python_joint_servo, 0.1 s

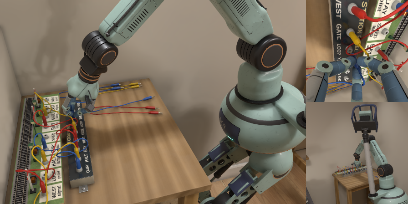R joints -2 25 98 -34 26 55, 587 -36 86, 40 -23 -89, 81 -35 46, 6, tips 0 -11 146, 8 4 146, -11 6 147. Torso joints 193. Base. Camera 557 744 612, -24 -80 -55, -96 29 0
arm.servo_j([-0.042, 0.436, 1.716, -0.600, 0.462, 0.958])
arm.gripper.move(0.006)
arm.move_thumb(0.000, -0.011, 0.146)
arm.move_index(0.008, 0.004, 0.146)
arm.move_middle(-0.011, 0.006, 0.147)
torso.move(0.193)
base.move(0.000, 0.000, 0.000)

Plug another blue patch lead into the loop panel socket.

arm.servo_j([-0.041, 0.440, 1.717, -0.607, 0.456, 0.965])
arm.gripper.move(0.000)
arm.move_thumb(0.000, -0.001, 0.141)
arm.move_index(-0.006, -0.004, 0.138)
arm.move_middle(0.005, -0.003, 0.138)
